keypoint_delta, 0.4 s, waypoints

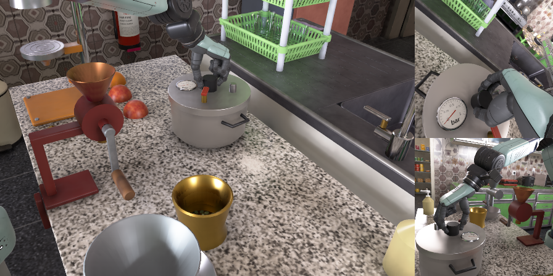R 13 419 845, 0 100 0, 84 0 54, 30, tips 16 25 124, 25 69 125, 5 70 125, -10 42 57, -22 42 51. Camera 1365, 1 58 82, 100 -2 0

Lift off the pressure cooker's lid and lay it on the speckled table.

R500493501517499502484499496t503538484i497480494m500482493r500500500l500501499
